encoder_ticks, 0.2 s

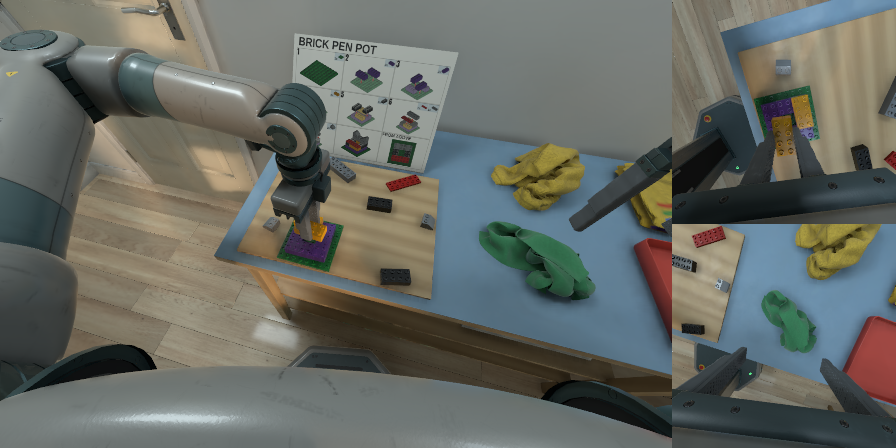R joints 101 82 -76 134 109 -107 54, 369 -420 236, 0 0 -100, 0 -100 0, 128. L joints 91 28 -93 133 88 -88 -3, 418 80 97, 1 0 -100, 95 -30 1, 30. Torso joints 611. Camera 124 3 563, 55 4 -84, 7 -100 0
3199,2986,1181,3571,3286,835,2668,128,3081,2371,993,3557,3051,1046,2013,30,611

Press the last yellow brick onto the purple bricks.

3199,2985,1181,3571,3286,835,2668,128,3056,2357,976,3585,3018,1050,2113,0,611
